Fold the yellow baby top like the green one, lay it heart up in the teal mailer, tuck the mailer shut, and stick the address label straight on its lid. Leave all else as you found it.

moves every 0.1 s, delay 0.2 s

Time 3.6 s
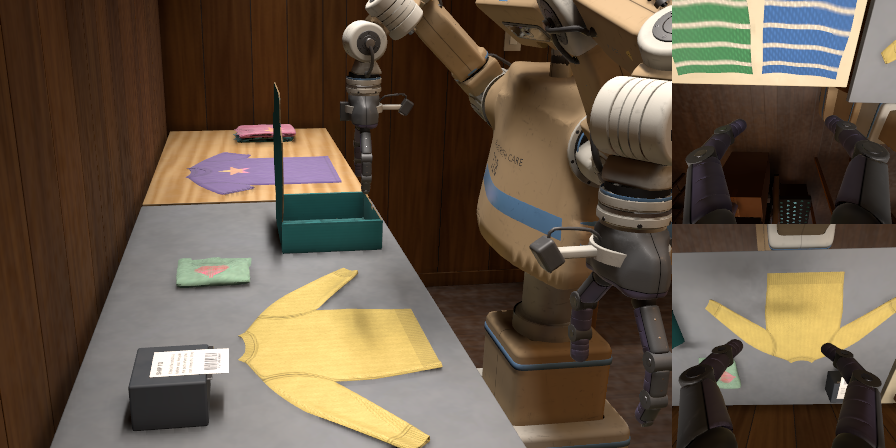C518 R511581573500600500506500400091t500443646i500551647e533502623 L561582401500600499480501598091t500556646i500449647e567501458

R499511526500505500500t500508500i500488500 L489504534501495500500t500492500i500512500
R499511526500505500500t500508500i500488500 L490506535500495500500t500492500i500512500e487498528
R498512527500505500500t500508500i500488500 L489507535500494500500t500492500i500511500
R499514528500505500500t500508500i500495500 L488509535501494500500t500492500i500505500
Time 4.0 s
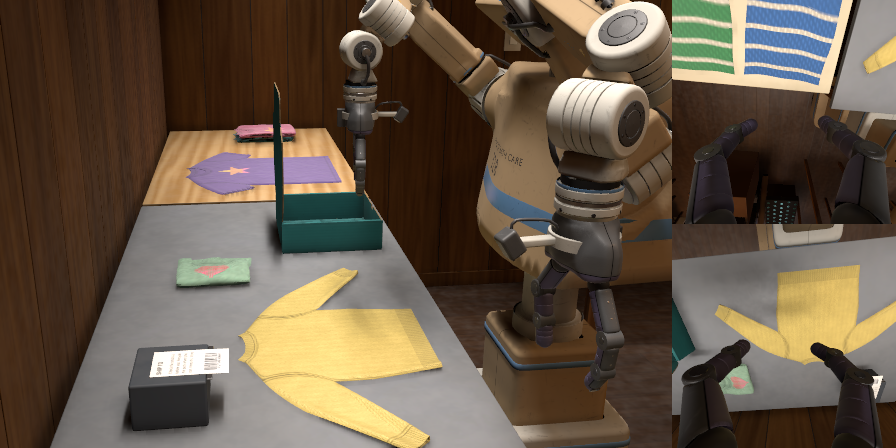C518 R510586583500600500499500400068t500453646i500538647e529505634 L556584416500600500473500596068t500547646i500462647e559499470

R499515527500505500500t500510500i500495500e497507520 L488510534501494500500t500489500i500505500
R498516527501505500500t500512500 L488511534500494500500t500488500
R499515526500506501500t500503500i500493499 L488512533500494501500t500497500i500506499e492502526
R499517527500506500500t500511497i500481494 L488514533500494501500t500490497i500519494e495501523
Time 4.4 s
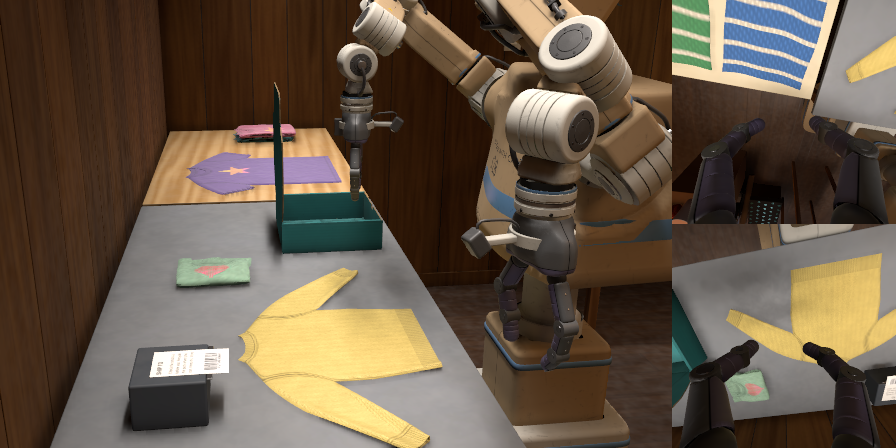C518 R509592595500600500492500400049t500464646i500530647e528508644 L550589430500600500465500593049t500536646i500470647e554500483

R499518527500506500500t500504499i500495499 L489514532500494500500t500496499i500505499e494504523
R499519527500506500500t500503500i500505501 L489515531500494500500t500488498i500511497e492507522
R499519526500506500500 L489516529501494500500t500501502i500490503e492509520
R499518524500505500500 L489517526501494500500e492510517
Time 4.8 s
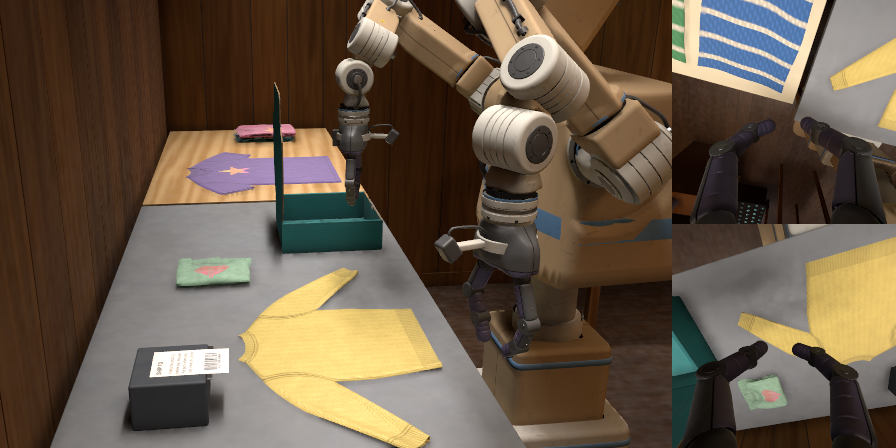C518 R508600606500600500482500402029t500473645i500518644e527513654 L545596444500600499456501590028t500527645i500482644e551501494

R500519523501505500500 L490517524500494500500t500505501
R500519522501506501500 L490517523500494501500i500495501e494508514
R500519521500506501500 L491517521500494501500e499502507
R501519520500505500500 L491518519500494501500e501499502
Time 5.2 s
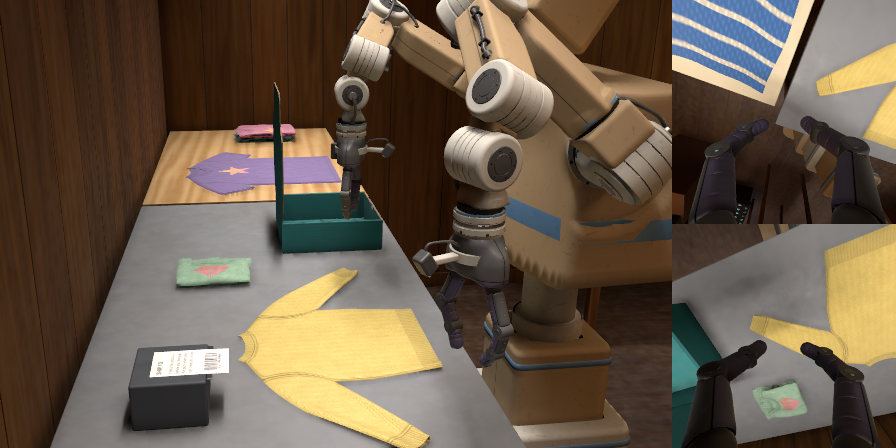C518 R507609617500600500474500403039t500471646i500527647e526519663 L540604456501600499448501585037t500528646i500474647e547505503

R501519519500506500500 L491518518500494501500e499501500
R501519518500507500500 L492520516500494500500e497503498
R501519516501507501500 L493522514500495500500e494507497
R500519515501506501500 L493523512500495501500e491511497
